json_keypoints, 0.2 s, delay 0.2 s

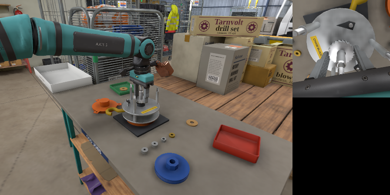R 713 5 117, 0 0 -100, 1 100 0, 56. Base. Camera 260 -521 454, 61 66 -43, 74 -67 2
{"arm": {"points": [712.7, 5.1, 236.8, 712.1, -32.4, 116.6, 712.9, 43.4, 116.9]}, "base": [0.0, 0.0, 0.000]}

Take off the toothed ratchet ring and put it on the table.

{"arm": {"points": [712.8, 4.9, 277.8, 712.1, -29.4, 157.7, 712.9, 39.9, 157.9]}, "base": [-0.1, 0.0, 0.000]}
